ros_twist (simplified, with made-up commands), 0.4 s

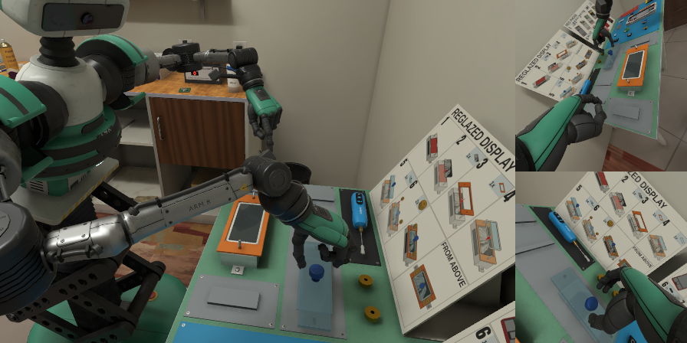R 643 -199 68, 0 -1 -100, 96 29 0, 46, tips 15 16 125, 24 77 125, 6 78 125, -10 40 66, -21 39 60. L 482 185 119, 0 1 -100, -70 72 0, 0, tips 33 -78 95, 29 -110 121, 5 -40 64, -10 -38 59, -22 -38 54. Base. Camera 595 -656 513, -12 85 -51, 99 15 1

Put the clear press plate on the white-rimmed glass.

right_twist: {linear: {x: 0.000, y: -0.001, z: -0.048}, angular: {x: 0.01, y: 0.01, z: 0.00}}
right_gripper: {position: 0.046}
right_thumb: {thumb_x: 0.000, thumb_y: 0.000, thumb_z: 0.000}
right_index: {index_x: 0.000, index_y: 0.000, index_z: 0.000}
right_middle: {middle_x: 0.000, middle_y: 0.000, middle_z: 0.000}
right_ring: {ring_x: 0.000, ring_y: 0.000, ring_z: 0.000}
right_little: {little_x: 0.000, little_y: 0.000, little_z: 0.000}
left_twist: {linear: {x: 0.000, y: 0.000, z: 0.000}, angular: {x: 0.00, y: 0.00, z: 0.00}}
left_gripper: {position: 0.000}
left_thumb: {thumb_x: 0.000, thumb_y: 0.000, thumb_z: 0.000}
left_index: {index_x: 0.000, index_y: 0.000, index_z: 0.000}
left_middle: {middle_x: 0.000, middle_y: 0.000, middle_z: 0.000}
left_ring: {ring_x: 0.000, ring_y: 0.000, ring_z: 0.000}
left_little: {little_x: 0.000, little_y: 0.000, little_z: 0.000}
cmd_vel: {linear: {x: 0.000, y: 0.000}, angular: {z: 0.000}}
